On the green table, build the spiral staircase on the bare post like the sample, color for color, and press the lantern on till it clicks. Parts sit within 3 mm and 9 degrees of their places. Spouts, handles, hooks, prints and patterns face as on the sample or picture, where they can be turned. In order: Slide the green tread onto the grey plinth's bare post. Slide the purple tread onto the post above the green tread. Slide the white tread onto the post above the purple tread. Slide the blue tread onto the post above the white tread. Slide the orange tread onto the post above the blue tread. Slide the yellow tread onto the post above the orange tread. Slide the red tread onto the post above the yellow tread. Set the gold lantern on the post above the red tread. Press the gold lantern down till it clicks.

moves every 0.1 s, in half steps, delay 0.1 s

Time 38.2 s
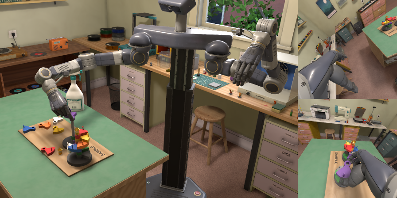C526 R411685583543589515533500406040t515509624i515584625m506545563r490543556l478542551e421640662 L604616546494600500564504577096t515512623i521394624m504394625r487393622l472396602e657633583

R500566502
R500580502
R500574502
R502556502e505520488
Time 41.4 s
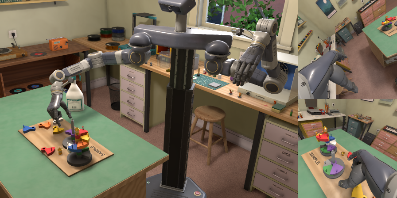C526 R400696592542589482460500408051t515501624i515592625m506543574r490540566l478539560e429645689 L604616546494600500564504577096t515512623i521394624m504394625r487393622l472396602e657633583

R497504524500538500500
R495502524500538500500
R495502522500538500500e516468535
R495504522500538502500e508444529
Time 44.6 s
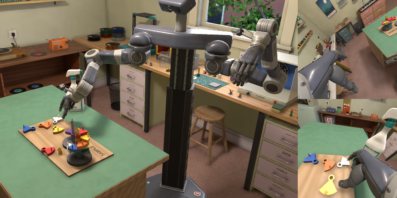C526 R388703625459589481458500591051t515501624i515592625m506543574r490540566l478539560e426642684 L604616546494600500564504577096t515512623i521394624m504394625r487393622l472396602e657633583

R495502518500538500500
R493504518500538500500
R493504518500538500500
R493502518500536502500
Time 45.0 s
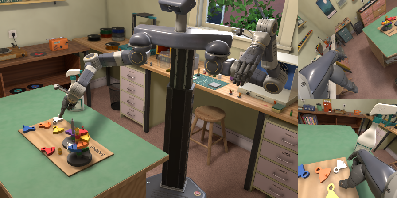C526 R386704629455589495489500599051t515501624i515592625m506543574r490540566l478539560e425646679 L604616546494600500564504577096t515512623i521394624m504394625r487393622l472396602e657633583

R493504518500534502500e507538478
R491510514500528500500e511544481
R489518511500518500500e507530484
R492516508500508500500e504516492
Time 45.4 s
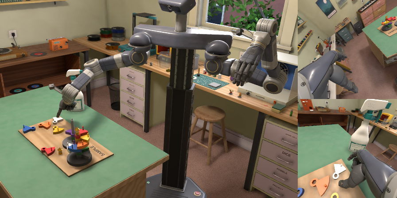C526 R384706633455589506513500599051t515501624i515592625m506543574r490540566l478539560e427653674 L604616546494600500564504577096t515512623i521394624m504394625r487393622l472396602e657633583

R496510504e500504494
Re500502496
R500500502
hold
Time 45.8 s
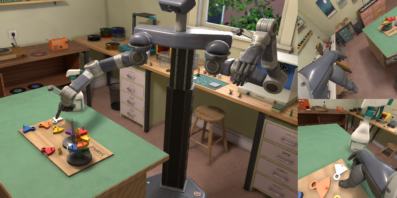C526 R383708633455589507515500599051t515501624i515592625m506543574r490540566l478539560e427655673 L604616546494600500564504577096t515512623i521394624m504394625r487393622l472396602e657633583

hold
R498506502
R492516502
R484530503
R480540505
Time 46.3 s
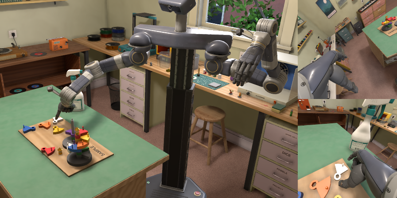C526 R382710633455589507515500599051t515501624i515592625m506543574r490540566l478539560e427656673 L604616546494600500564504577096t515512623i521394624m504394625r487393622l472396602e657633583

R480538505
R486530503t500505500i500496500
R492518502t500506500i500495500e498500492
R496506502t500506500i500495500
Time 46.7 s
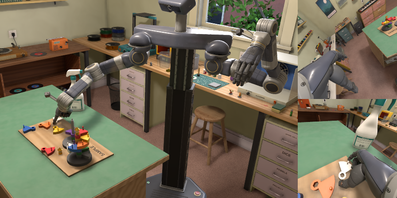C526 R378718634455589507515500599051t515502624i515592625m506543574r490540566l478539560e428659671 L604616546494600500564504577096t515512623i521394624m504394625r487393622l472396602e657633583

R498500502t500506500i500495500
Rt500505500i500495500
Rt500505500i500495500
Rt500502500i500497500
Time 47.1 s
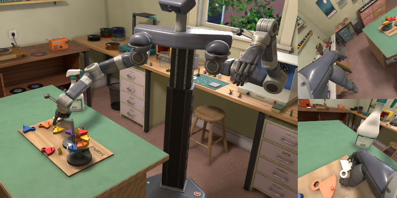C526 R377719634455589507515500599040t515509624i515585625m506543574r490540566l478539560e428658670 L604616546494600500564504577096t515512623i521394624m504394625r487393622l472396602e657633583

Rt501507500i501493500m500500499r500500498l501501499
Rt501511500i501489500m500500497r500500497l501500497
R502496502t501512500i501488500
R502488502t500513499i500488499m500500497r500500497l501500497
R502478502m500500497r500500497l501501497
R504464496500494500500i501488499m500500497
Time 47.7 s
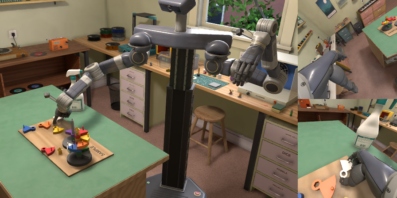C526 R377718634455589507514500599039t515510624i515584625m506543570r490540562l479539556e428658670 L604616546494600500564504577096t515512623i521394624m504394625r487393622l472396602e657633583

R511454489500486500500m500500497r500500497l500500498
R517442477500478500500m500500497r500500497l500500498e491474512
R522432467500470500500e487464511
R524430463500464500500t501512499m500500497r500501498l500501498e487460511
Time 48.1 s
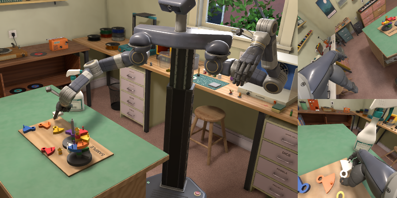C526 R380706630455589501502500600039t514510624i515584625m506543567r490540559l479540553e427654673 L604616546494600500564504577096t515512623i521394624m504394625r487393622l472396602e657633583

R526428461500462500500
R526428461500462500500
R524428461500464500500m500501498r499501499l500501499
R524432461500464500500e490458501
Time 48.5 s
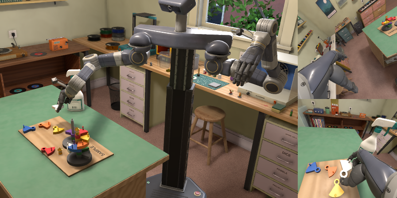C526 R385691620456589488473500596039t515510624i515584625m506543564r490541558l479541552e424646676 L604616546494600500564504577096t515512623i521394624m504394625r487393622l472396602e657633583

R524440461500462500500e492458502
R524454461500462500500m500501499r500501499e494466502
R524468461500464500500
R524482461500464500500
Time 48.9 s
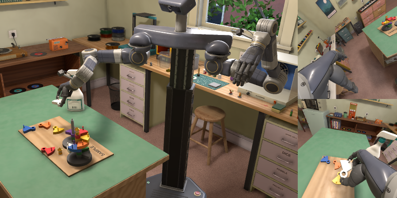C526 R391679611461589476447500585039t515510624i515584625m506545563r490542557l478541551e423637676 L604616546494600500564504577096t515512623i521394624m504394625r487393622l472396602e657633583

R522490461498462500500
R522498461498462500500
R524500461500464500500e500494502
R524500461500464500500e500492502
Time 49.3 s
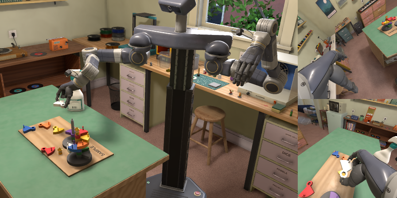C526 R396677601470589466425500566040t515510624i515584625m506545562r490542556l478541551e423636677 L604616546494600500564504577096t515512623i521394624m504394625r487393622l472396602e657633583

R522498461500462500500e500490506
R522498461500462500500e500492506
R524498459498464500500e500494504
R522498461498464500500
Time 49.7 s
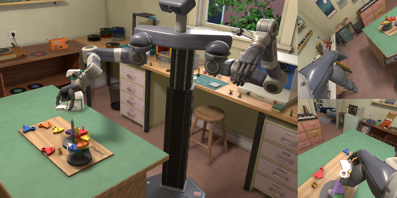C526 R402677592481589459409500542040t515510624i515584625m506545562r490542556l478541551e423634678 L604616546494600500564504577096t515512623i521394624m504394625r487393622l472396602e657633583

R522500461500464500500
R522500463500464500500
R520502467498468500500
R513508477498478500500
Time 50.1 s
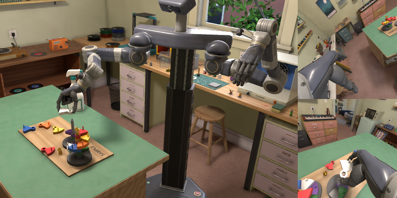C526 R407677583492589455401500516040t515510624i515584625m506545562r490542556l478541551e423634678 L604616546494600500564504577096t515512623i521394624m504394625r487393622l472396602e657633583

R509514486500486500500
R504514494e500502496
R502510500
hold
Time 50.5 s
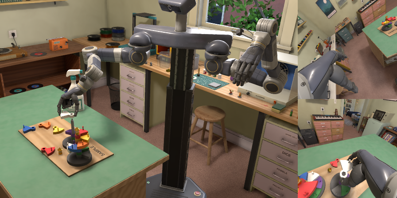C526 R409680579496589455400500507040t515510624i515584625m506545562r490542556l478541551e423635678 L604616546494600500564504577096t515512623i521394624m504394625r487393622l472396602e657633583

hold
hold
R500506502498498500500
R502512500498496500500
R502518502500496500500t502512499r500501499
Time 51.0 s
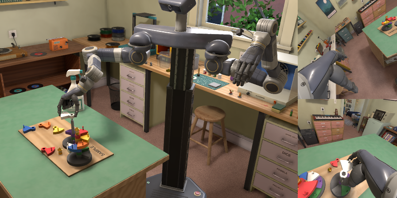C526 R409681580496589455400500507040t515510624i515584625m506545562r490542556l478541551e423636679 L604616546494600500564504577096t515512623i521394624m504394625r487393622l472396602e657633584

R502522502
R500526502e500510498
R500532500e500512498
R502552502e504528498
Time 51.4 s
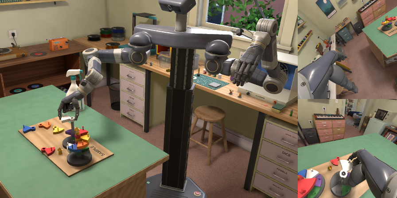C526 R409686579498589454400500505040t516510624i515585625m506545562r490543556l478541551e424638679 L604616546494600500564504577096t515512623i521394624m504394625r487393622l472396602e657633584

R502566502e508538498
R502566502e508536496
R502552502e506528496
R502532502
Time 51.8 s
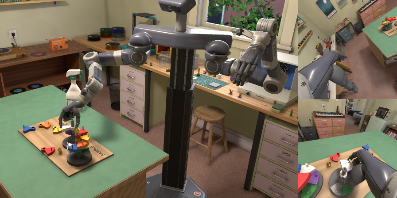C526 R409699579498589454400500505040t516510624i515585625m506545562r490543556l478541551e425645679 L604616546494600500564504577096t515512623i521394624m504394625r487393622l472396602e657633583

R500514502t500509500i500491500
R500506502t500503500i500497500
Rt500499500i500501500
Rt500498500i500502500
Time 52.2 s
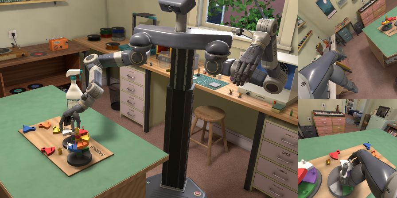C526 R409704579498589454400500505040t516510624i515585625m506545562r490543556l478541551e426648678 L604616546494600500564504577096t515512623i521394624m504394625r487393622l472396602e657633583

Rt500497500i500503500
Rt500496500i500504500
Rt499493500i500506500m500499505r500500503l500500503
Ri500504500m500498507r500499503l500499503
